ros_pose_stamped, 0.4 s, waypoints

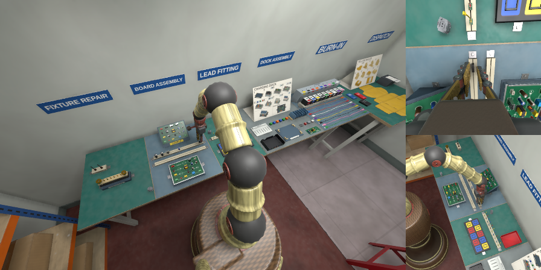R 629 -101 859, 0 -1 -100, -100 6 0, 18. Base. Camera 47 158 1745, 55 -26 -79, -43 -90 0
pose: {position: {x: 0.6286, y: -0.1014, z: 0.8586}, orientation: {x: 0.687, y: -0.727, z: 0.001, w: 0.003}}
gripper: {position: 0.0177}
base: {forward: 0.0000, left: 0.0000, turn_left: 0.000}

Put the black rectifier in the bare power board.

pose: {position: {x: 0.6297, y: -0.1008, z: 0.8482}, orientation: {x: 0.687, y: -0.727, z: 0.002, w: 0.003}}
